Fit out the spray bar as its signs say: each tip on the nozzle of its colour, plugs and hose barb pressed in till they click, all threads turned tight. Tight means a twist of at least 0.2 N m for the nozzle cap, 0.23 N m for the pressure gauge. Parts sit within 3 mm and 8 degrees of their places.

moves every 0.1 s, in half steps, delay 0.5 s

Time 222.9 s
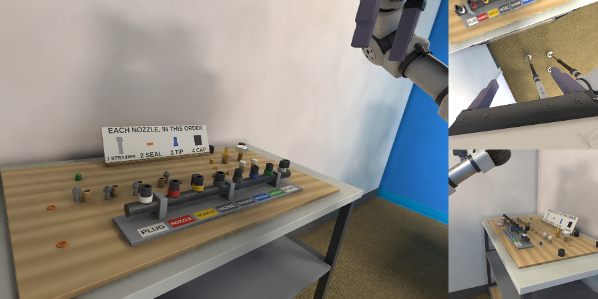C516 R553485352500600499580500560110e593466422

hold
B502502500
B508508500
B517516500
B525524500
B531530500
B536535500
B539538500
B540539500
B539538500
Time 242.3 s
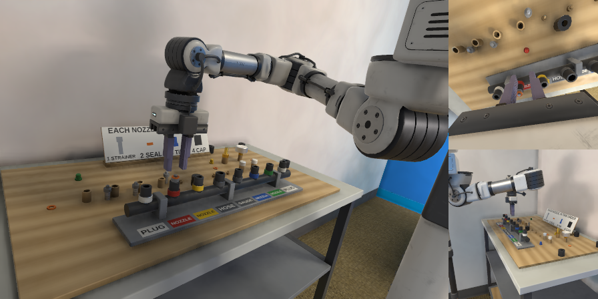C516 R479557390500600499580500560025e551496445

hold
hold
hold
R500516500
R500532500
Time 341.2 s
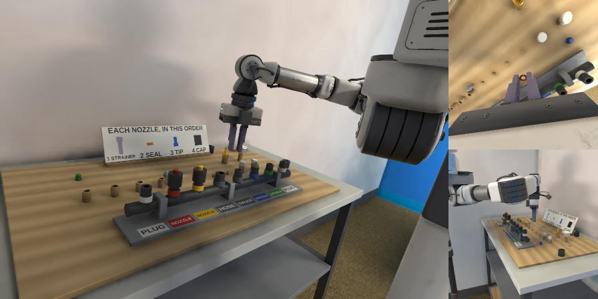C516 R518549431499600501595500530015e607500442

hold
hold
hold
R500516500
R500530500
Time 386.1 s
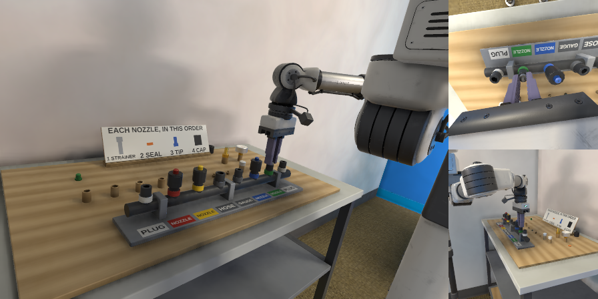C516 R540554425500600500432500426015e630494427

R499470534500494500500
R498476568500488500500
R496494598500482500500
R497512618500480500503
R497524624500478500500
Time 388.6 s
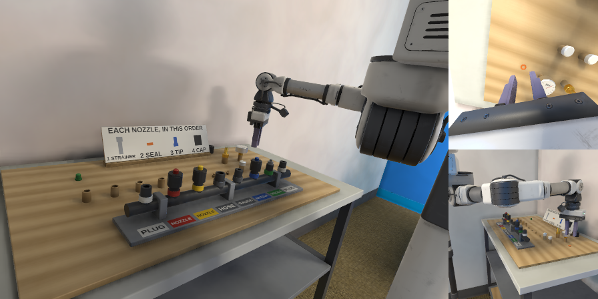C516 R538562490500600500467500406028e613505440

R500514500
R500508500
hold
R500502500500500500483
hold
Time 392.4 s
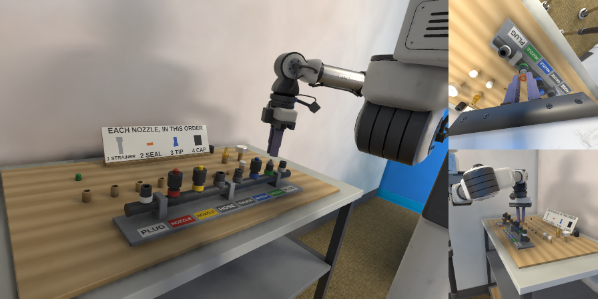C516 R540550425500600500514500401015e630496428

hold
R500502500500500500510
hold
hold
hold
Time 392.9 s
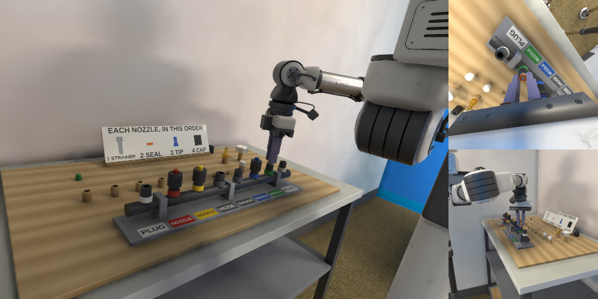C516 R540553425500600500514500401015e630498428

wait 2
R500490500
R498476499500498500500
R477468497500494500500
R443466492500490500500
R409474484500484500503
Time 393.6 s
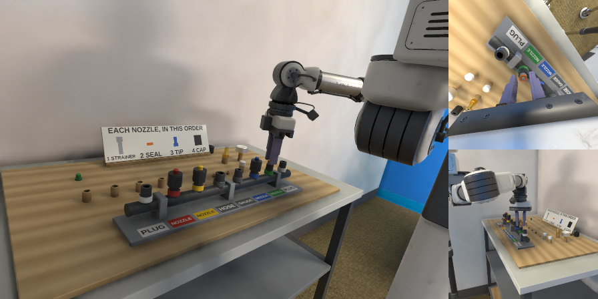C516 R540553425500600500514500401025e630498428

R385488479500480500500
R375500477500476500500e360492561
R374506476499474502500
R374512476499474502500
R373516478499474502500
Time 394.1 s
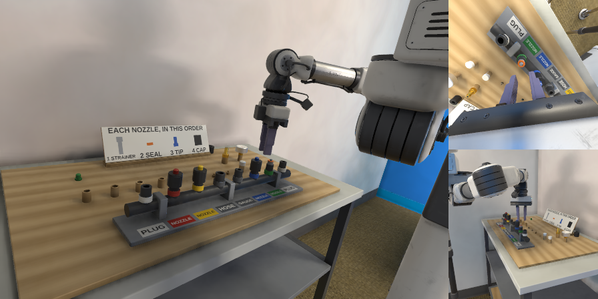C516 R529545423500600500522500402025e618493436

R373518478500472500500
R373520478500472500500
R373524478501472503500
R375526479501472503500
R375528479501472503500
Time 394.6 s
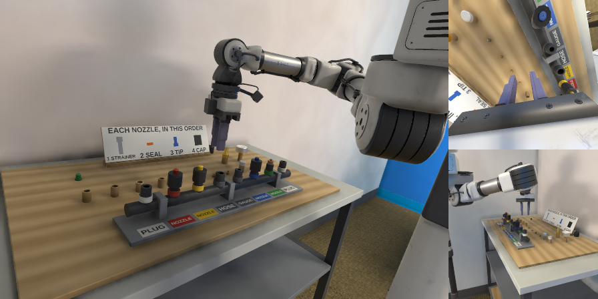C516 R495547417500600500544500410028e580491447

R375530479499472502500
R377532480499474502500
R377536480499474502500
R380538481501476503500
R387538481501478503500
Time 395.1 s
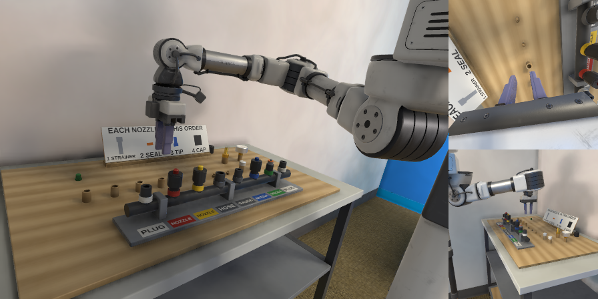C516 R461554410501600500565500424028e544495443

R408534486501484503500
R437526491501490503500
R466514499502494501500
R487506501
hold
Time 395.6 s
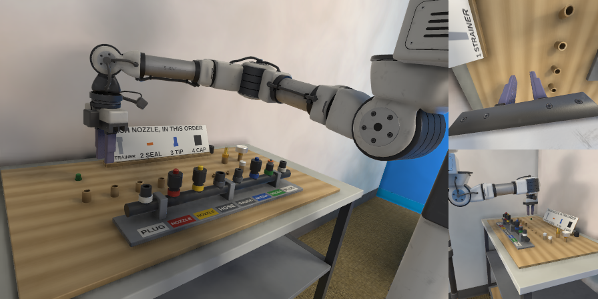C516 R429563404501600499581499441028e515502428

R501502503499500502500
hold
hold
hold
R500516500
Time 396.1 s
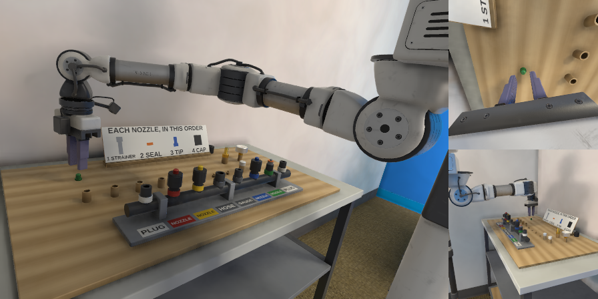C516 R420566403500600500584500446028e508504421

R500530500
R500534500
R500528500
R500514500
R500504500
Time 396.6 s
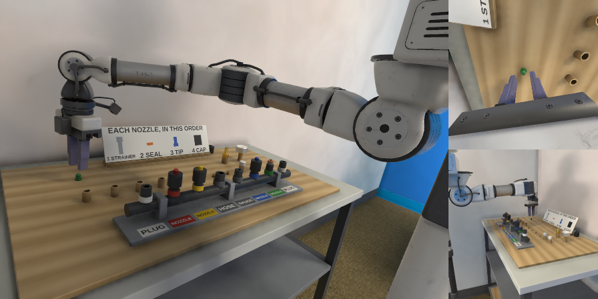C516 R420568403500600500584500446028e508505422

hold
R500500500500500500480
hold
hold
hold
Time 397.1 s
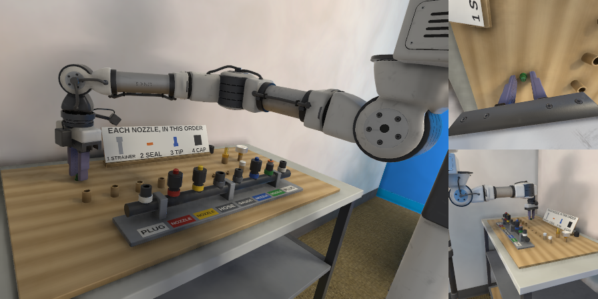C516 R420573403500600500584500446028e508508422

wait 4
R504486500
R513470501500498500500
R540460508500492500500
R572458514500488500500
R597456521500484500500
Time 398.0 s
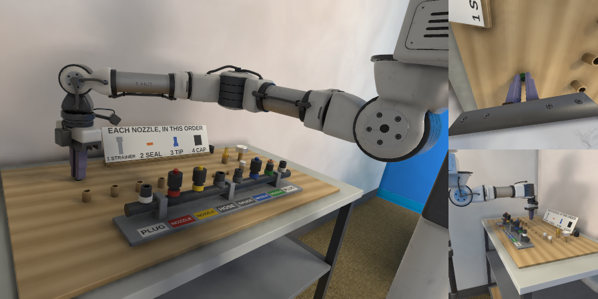C516 R420573403500600500584500446010e508508422

R615454521501482498500e596480566
R623458522501480498500e605480560
R625462523499478497500
R625464523499478497500
R625466523499476497500
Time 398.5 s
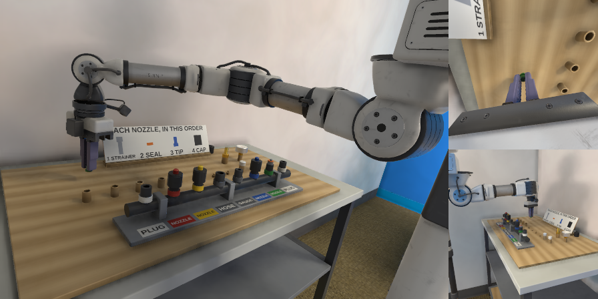C516 R428566404499600500587501450010e515503428

R626468524499476497500
R627470522501476498500
R627472522501476498500
R626474524499476497500
R626478524499478497500
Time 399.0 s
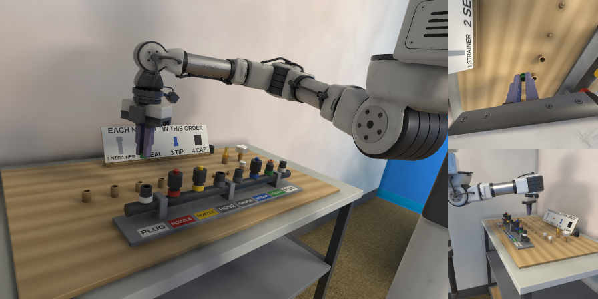C516 R460555410499600500594501467010e544497443

R629480523499478497500
R629482523498478499500e638526470
R628486525498478499500e643510453
R623492522501480498500e638490438
R611496520501484498500e620502435
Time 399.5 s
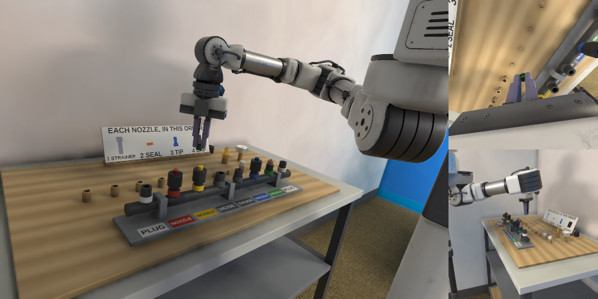C516 R497546417499600500600501491010e585495447

R583500515499488497500e589512448
R554502511e555496460
R526502506e529488477
R508500501500498500500
R500500500
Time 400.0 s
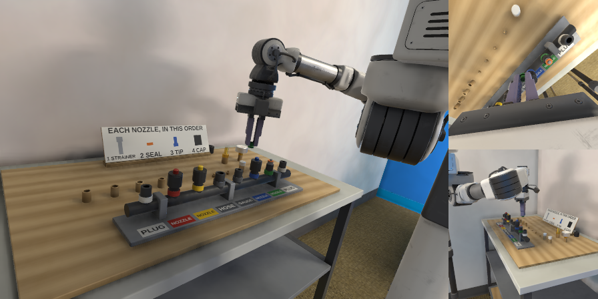C516 R530542423499600501600501510010e622497434

hold
R500502500
R500514500
R500528500
R500532500
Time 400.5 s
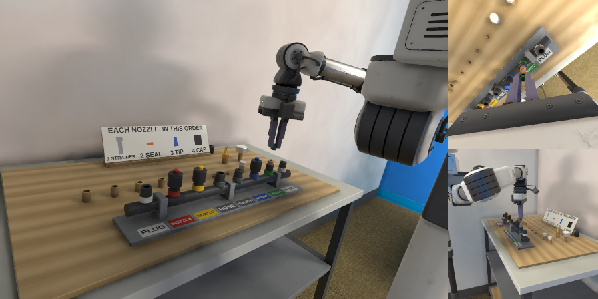C516 R540542425500600500599500515010e629497428

R500528500
R500520500
R499514502
R500508500
hold
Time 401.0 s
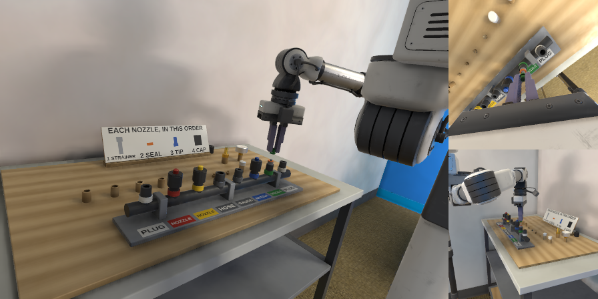C516 R540546425500600500599500515010e629499429

hold
hold
R500502500500500500513
hold
hold
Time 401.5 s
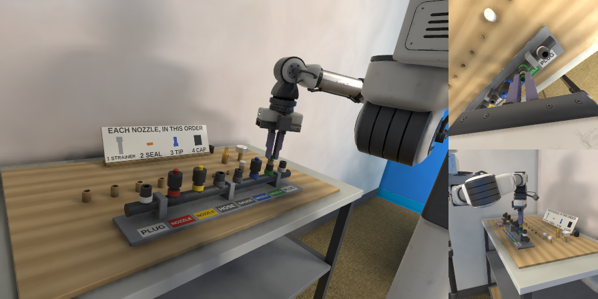C516 R540550425500600500599500515010e630501429

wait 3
R499490502
R498474504500502500500
R490468524500512500500
R474474558500524500500
R459488589500538500515
R451504609500550500500
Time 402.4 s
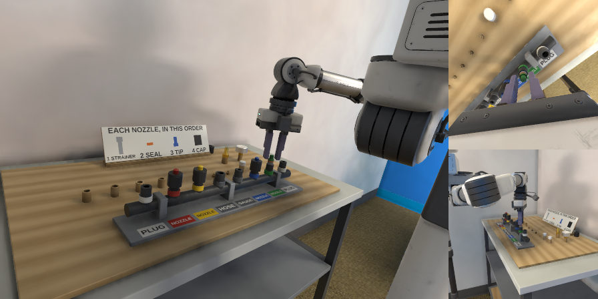C516 R540551425500600500599500515023e630501429

R446514621500556500500
R445520622502560501500
R445526622502562501500
R446532621502564501500
R447536619502564501500
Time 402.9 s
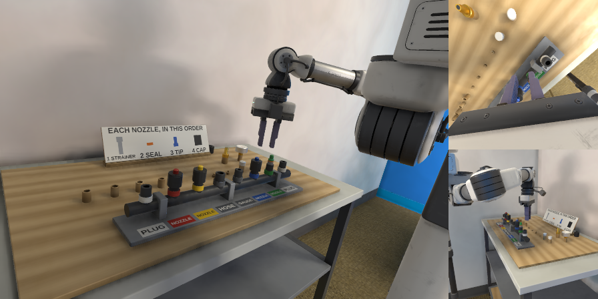C516 R533545439500600500600500493023e621496434

R447540619502562501500
R448544615502556501500
R451548608502550501500
R461544585502540501500
R474532558504526502500
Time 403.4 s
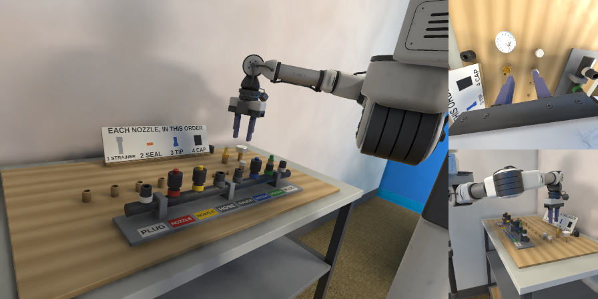C516 R519552472500600499580499440038e602497444

R486520533504514502500
hold
hold
hold
hold
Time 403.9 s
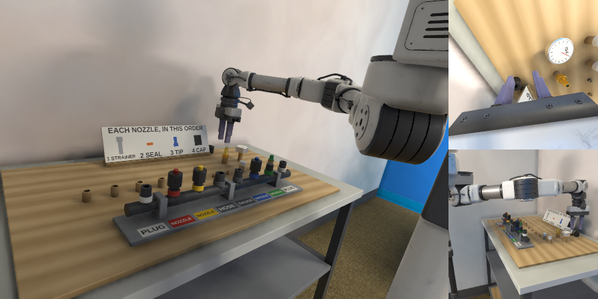C516 R507563498500600499546499411038e581503449

R489506495
R479514489
R471524486
R471530486
R477528488
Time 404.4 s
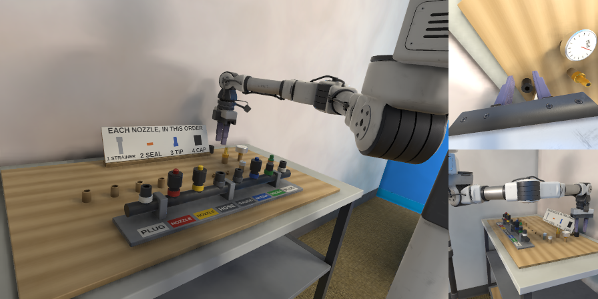C516 R506565501500600500543500410038e580504449

R484520491
R491514496
R494512498
R496508498
hold
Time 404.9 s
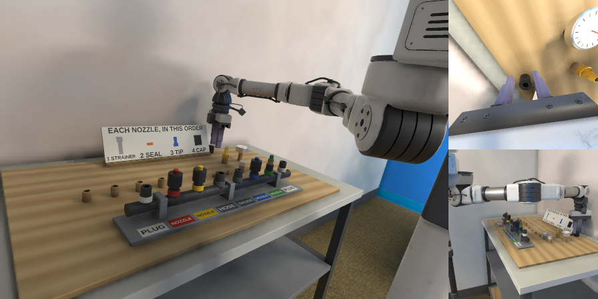C516 R500570498500600500543500410038e576507449

hold
R500498500500500500483
hold
hold
hold
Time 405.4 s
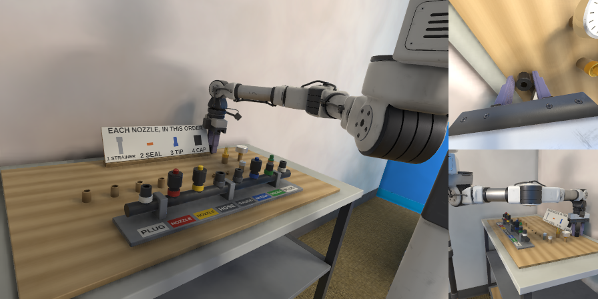C516 R498573497500600500543500410038e575508449

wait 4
R504488500
R511474500
R518456494500498500500
R527442483498490499500
R538432461498462499500
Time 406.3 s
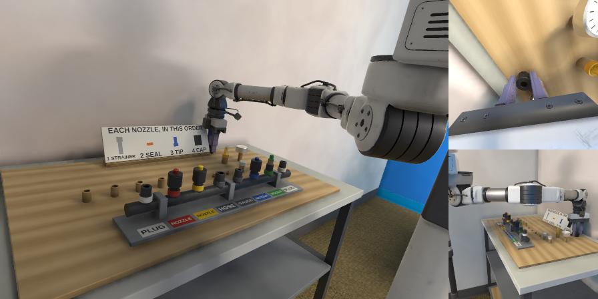C516 R498573497500600500543500410028e575508449

R547428439501434498500
R551436424501414498500
R550448415498406499500
R547458411498404499500e569490481
R545466411498404499500e562496480
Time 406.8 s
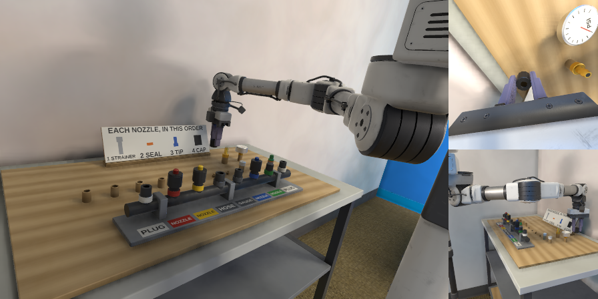C516 R503562494500600500549500413028e583501448

R544472410498404499500e560504479
R542478409499404497500
R542482407499404497500
R542484407498404499500
R546488404498402499500e551494471
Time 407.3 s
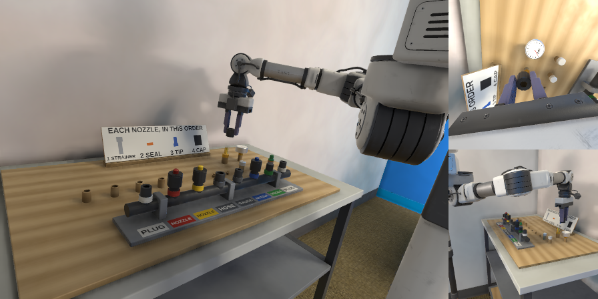C516 R515547473499600501597501475028e603496443

R547494402498404499500e550484467
R547498402498412499500e550498469
R544500410498422499500
R534504432498444499500
R522506457498466499500
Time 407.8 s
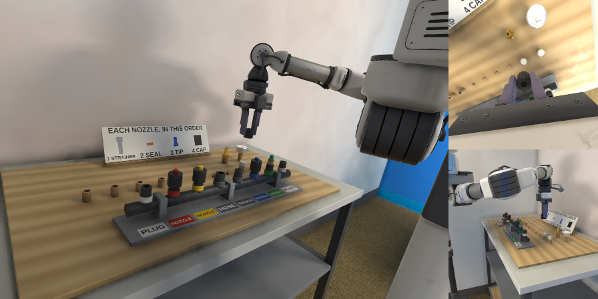C516 R526542451500600501585500552028e614497438

R510504480498484499500
hold
hold
R500500500
R500502500500498500500
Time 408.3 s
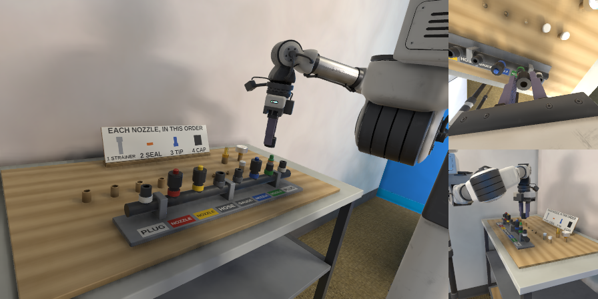C516 R538541427500600500525500597028e627499430

R499512497500496500500
R499524497500492500500
R501534498500484500500
R500540500500480500500
R500536500500486500500
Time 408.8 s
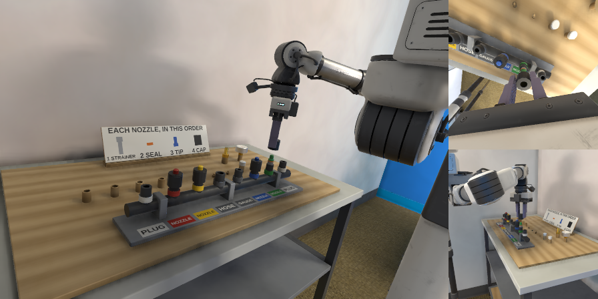C516 R539542425500600500521500598028e627499430

R500528500500494500500
R500520500
R500516500
hold
hold
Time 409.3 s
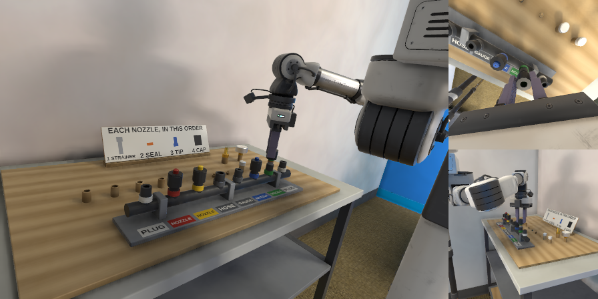C516 R539550425500600500508500600028e628505431

R499502502502548501500
R500502504502598501500
R500502504502620501500
R503502503500622500500
R503502503500622500500
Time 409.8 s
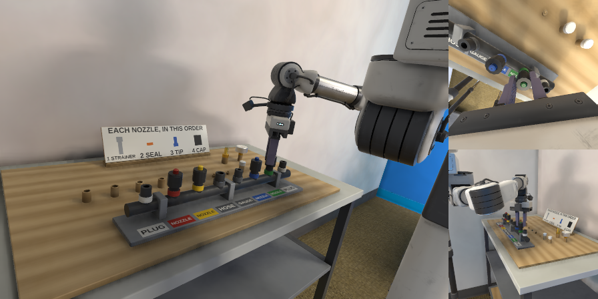C516 R539554425500600499508501600028e628507431

R504502502503622499500
R504502502500622500500
R504504500500622500500
R504504500501622498500
R503504497500620500500
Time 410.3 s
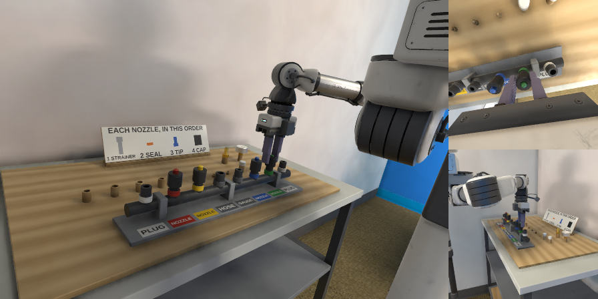C516 R539554426500600499583501555028e629502429

R503504497500620500500
R502504494500620500500
R502504494500622500500
R500504494500622500500
R500504494500620500500e494476493
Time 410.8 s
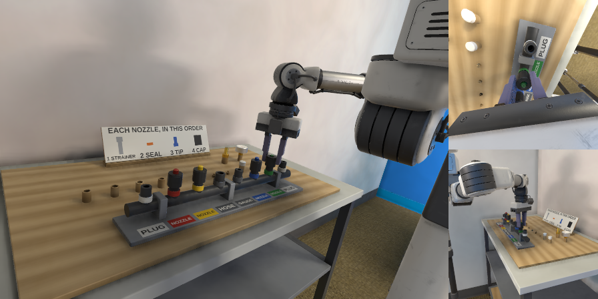C516 R541554426500600500580500439028e631491426

R498504495500620500500e497498501
R498504495500620500500
R496504494500622500500e496502505
R495504496500622500500e495504507
R495504496500620500500e494508508
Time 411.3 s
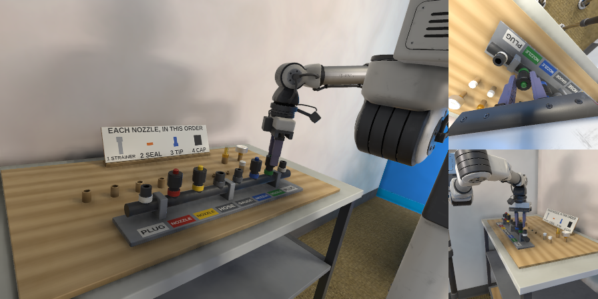C516 R541554425500600500480500402028e630482423

R494504498500620500500e495504507
R494504498500620500500e493490501
R496504500500620500500e496502505
R496504500500622500500e496500505
R495504502500622500500
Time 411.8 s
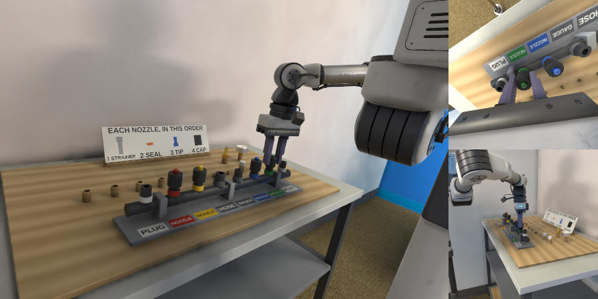C516 R540554424500600500406500465028e630481423

R495504502500612500500
R497504501500570500500
R498504499500526500500
hold
hold
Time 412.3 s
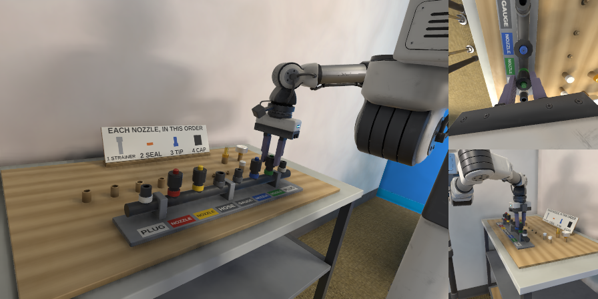C516 R539554424500600500436500577028e628479424

R498504499500500500510
R498504499500500500509
hold
hold
R500500500500490500500
R506496502500450500500e509524504
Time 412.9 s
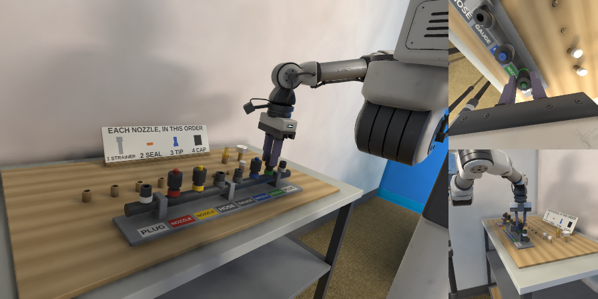C516 R539554424500600500463500593028e627475423

R507496503500406500500
R506498502500384500500
R502500501500380500500
R500500500500380500500
R500500500500380500500e506544511
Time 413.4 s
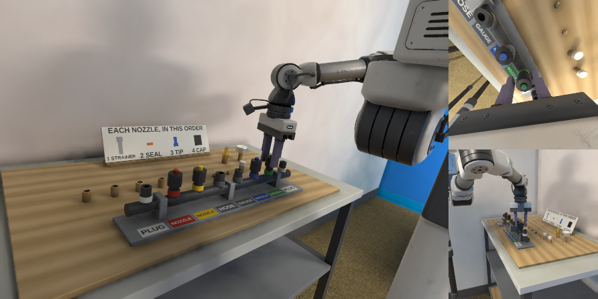C516 R539554424500600500449500586037e628478423

R500500500500380500500
R500500500500380500500
R500500500500380500500
R500500500500380500500
R500500500500380500500
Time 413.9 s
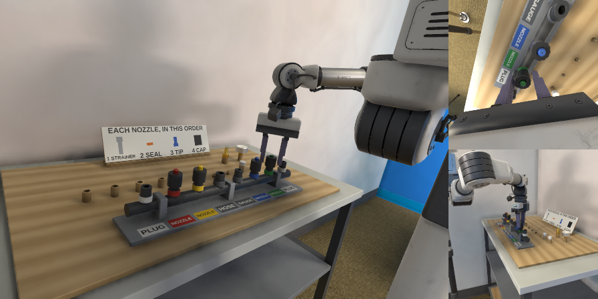C516 R540554425500600500400500494037e630489426

R502500501500380500500
R500502500500380500500
R500502500500380500500
R500500500500380500500
R500498500500380500500
